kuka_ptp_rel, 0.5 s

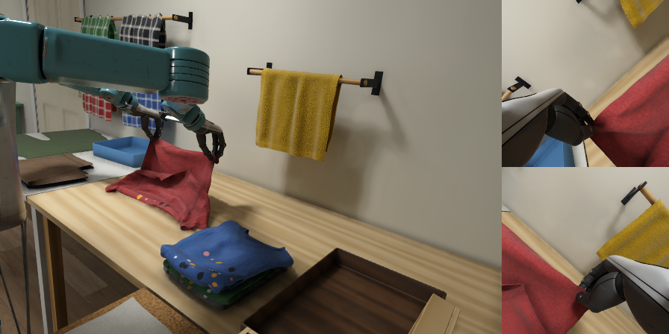R joints 93 33 -105 90 36 -58 84, 638 -163 179, 20 -1 -98, 98 -6 20, 0, tips 16 43 123, 21 58 125, 4 57 125. L joints 87 31 -96 87 34 -59 76, 644 141 179, 20 0 -98, -98 0 -20, 0, tips 17 -42 123, 22 -56 125, 4 -56 125. Torso joints 315. Base. Camera -112 -892 462, 76 58 -28, 62 -78 8

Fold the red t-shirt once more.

R: PTP_REL {A1 6.51, A2 3.75, A3 2.31, A4 8.12, A5 -0.96, A6 -4.24, A7 0.16}
R: SET_index({index_x -0.4, index_y -1.0, index_z -0.8})
R: SET_middle({middle_x -0.2, middle_y -1.2, middle_z -0.3})
L: PTP_REL {A1 6.16, A2 3.67, A3 1.86, A4 8.89, A5 -1.54, A6 -5.27, A7 1.78}
SET_torso({t1 -1.2})
